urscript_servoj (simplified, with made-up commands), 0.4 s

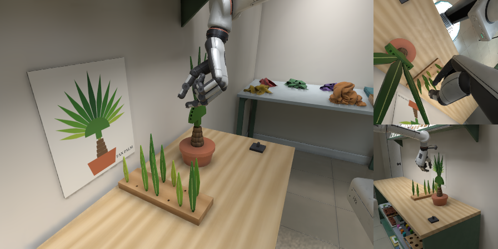R joints 25 19 86 -4 89 125, 666 -167 1110, 73 22 -65, -68 24 -69, 4, tips 22 48 176, 22 85 178, 9 62 106, -14 57 94, -30 56 85. Torso joints 539. Base. Camera 490 480 1315, 24 -88 -40, -96 -26 -1
servoj([0.4347, 0.3388, 1.4978, -0.0668, 1.5518, 2.1754])
rq_move(247)
set_thumb([0.022, 0.048, 0.176])
set_index([0.022, 0.085, 0.178])
set_middle([0.009, 0.062, 0.106])
set_ring([-0.014, 0.057, 0.094])
set_little([-0.030, 0.056, 0.085])
set_torso([0.539])
set_base([0.000, 0.000, 0.0000])

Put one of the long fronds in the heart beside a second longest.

servoj([0.3604, 0.4117, 1.4022, -0.2366, 1.6030, 2.1201])
set_thumb([0.021, 0.047, 0.177])
set_index([0.022, 0.086, 0.178])
set_middle([0.009, 0.061, 0.106])
set_ring([-0.014, 0.058, 0.094])
